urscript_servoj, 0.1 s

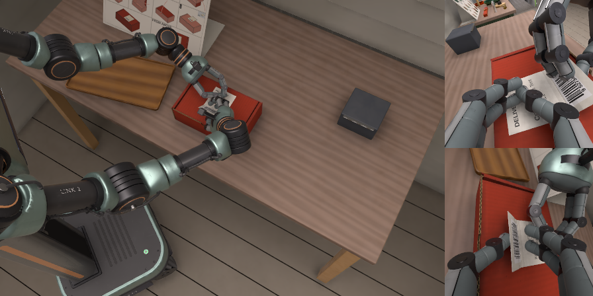R joints 31 -6 49 46 -78 -46, 576 6 888, 4 77 -63, 76 39 52, 16, tips 0 -18 146, 12 16 147, -12 15 147. L joints 27 -1 46 65 -59 -21, 630 49 877, 38 -79 -48, -92 -29 -27, 0, tips 0 4 144, 12 -4 146, -12 -4 144. Torso joints 832. Base. Camera 361 -607 2030, 15 39 -91, 88 -46 -6
servoj([0.5393, -0.1130, 0.8494, 0.8043, -1.3567, -0.8046]) # right
rq_move(223) # right
set_thumb([0.000, -0.018, 0.146]) # right
set_index([0.012, 0.016, 0.147]) # right
set_middle([-0.012, 0.015, 0.147]) # right
servoj([0.4786, -0.0092, 0.8044, 1.1385, -1.0343, -0.3588]) # left
rq_move(255) # left
set_thumb([0.000, 0.004, 0.144]) # left
set_index([0.012, -0.004, 0.146]) # left
set_middle([-0.012, -0.004, 0.144]) # left
set_torso([0.832])
set_base([0.000, 0.000, 0.0000])

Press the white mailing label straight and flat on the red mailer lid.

servoj([0.5208, -0.1081, 0.8831, 0.8057, -1.3727, -0.7976]) # right
rq_move(225) # right
set_thumb([0.000, -0.017, 0.146]) # right
servoj([0.4824, -0.0076, 0.7862, 1.1379, -1.0280, -0.3657]) # left
set_thumb([0.000, 0.004, 0.143]) # left
set_index([0.012, -0.003, 0.146]) # left
set_middle([-0.012, -0.006, 0.146]) # left
